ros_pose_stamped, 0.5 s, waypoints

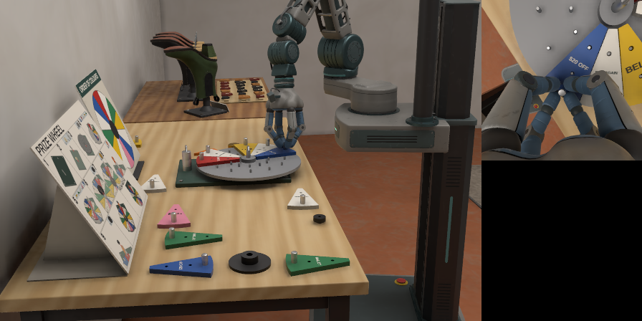R 324 134 66, -3 20 -98, 43 -88 -19, 15, tips 0 -16 157, 17 0 157, 0 18 157, -16 0 158. Base. Camera 222 1845 552, 13 -94 -30, -99 -13 -3
pose: {position: {x: 0.3240, y: 0.1345, z: 0.0665}, orientation: {x: -0.970, y: -0.222, z: -0.008, w: 0.101}}
gripper: {position: 0.0153}
thumb: {thumb_x: 0.0000, thumb_y: -0.0165, thumb_z: 0.1571}
index: {index_x: 0.0173, index_y: 0.0000, index_z: 0.1569}
middle: {middle_x: 0.0000, middle_y: 0.0179, middle_z: 0.1573}
ring: {ring_x: -0.0164, ring_y: 0.0000, ring_z: 0.1577}
base: {forward: 0.0000, left: 0.0000, turn_left: 0.000}

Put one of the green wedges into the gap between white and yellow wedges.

pose: {position: {x: 0.3240, y: 0.1345, z: 0.0806}, orientation: {x: -0.970, y: -0.223, z: -0.008, w: 0.101}}
gripper: {position: 0.0232}
thumb: {thumb_x: 0.0000, thumb_y: -0.0211, thumb_z: 0.1573}
index: {index_x: 0.0218, index_y: 0.0000, index_z: 0.1570}
middle: {middle_x: 0.0000, middle_y: 0.0215, middle_z: 0.1573}
ring: {ring_x: -0.0220, ring_y: 0.0000, ring_z: 0.1573}
